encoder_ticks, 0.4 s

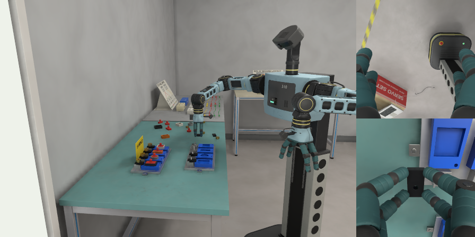R joints 71 81 -85 111 82 -78 -31, 409 -373 89, 0 0 -100, 47 88 0, 18, tips 19 -17 130, 19 17 130, -19 17 130, -19 -17 130. L joints 102 92 -97 119 -88 95 -63, 372 399 199, 0 0 -100, 0 -100 0, 112, tips 19 66 131, 19 -66 131, -19 -66 131, -19 66 131. Torso joints 767. Base. Camera 1130 1126 621, -35 -90 -25, -93 37 -3
2858,2967,1083,3310,2986,1156,1695,18,19,-17,130,19,17,130,-19,17,130,-19,-17,130,3208,3096,943,3402,1046,3123,1332,112,19,66,131,19,-66,131,-19,-66,131,-19,66,131,767,0,0,2048

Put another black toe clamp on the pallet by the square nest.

2852,2840,1087,3240,2961,1145,1774,3,19,-1,124,19,-8,118,-19,-9,118,-19,8,118,3209,3099,944,3404,1046,3124,1332,112,19,66,131,19,-66,131,-19,-66,131,-19,66,131,767,0,0,2048
